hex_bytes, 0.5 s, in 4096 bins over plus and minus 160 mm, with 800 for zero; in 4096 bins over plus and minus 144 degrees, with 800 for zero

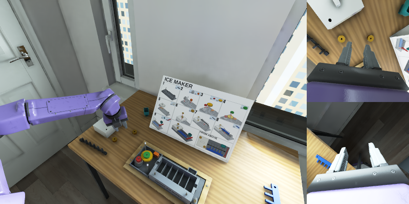R 604 408 -30, 36 93 12, 32 0 -95, 56. L -156 538 477, 6 96 26, 95 -14 28, 33. Base. Camera 640, 0 63 78, 100 0 0

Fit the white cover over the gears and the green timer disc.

80080080080080080067CC446098AE87D790678A67800800800
